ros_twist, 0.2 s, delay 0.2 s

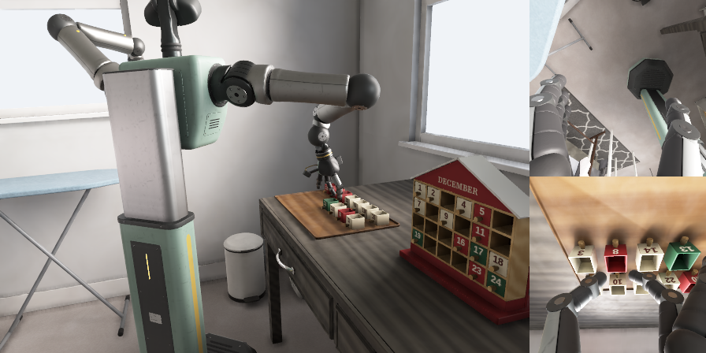R 360 -449 897, 18 -23 -96, 76 65 -1, 29, tips 0 -24 145, 23 102 129, 0 22 147, -23 102 129. L 359 430 1197, 0 0 -100, 0 -100 0, 126, tips 0 76 145, 23 -74 147, 0 -74 147, -23 -74 147. Base. Camera -940 -756 1303, 88 41 -24, 40 -91 -5

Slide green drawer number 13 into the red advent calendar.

right_twist: {linear: {x: 0.145, y: 0.122, z: -0.029}, angular: {x: 0.11, y: 0.07, z: -0.06}}
right_gripper: {position: 0.029}
right_thumb: {thumb_x: 0.000, thumb_y: 0.000, thumb_z: 0.000}
right_index: {index_x: 0.000, index_y: 0.000, index_z: 0.000}
right_middle: {middle_x: 0.000, middle_y: 0.000, middle_z: 0.000}
right_ring: {ring_x: 0.000, ring_y: 0.000, ring_z: 0.000}
left_twist: {linear: {x: -0.003, y: 0.000, z: 0.001}, angular: {x: 0.00, y: 0.00, z: 0.00}}
left_gripper: {position: 0.126}
left_thumb: {thumb_x: 0.000, thumb_y: 0.000, thumb_z: 0.000}
left_index: {index_x: 0.000, index_y: 0.000, index_z: 0.000}
left_middle: {middle_x: 0.000, middle_y: 0.000, middle_z: 0.000}
left_ring: {ring_x: 0.000, ring_y: 0.000, ring_z: 0.000}
cmd_vel: {linear: {x: 0.000, y: 0.000}, angular: {z: 0.00}}
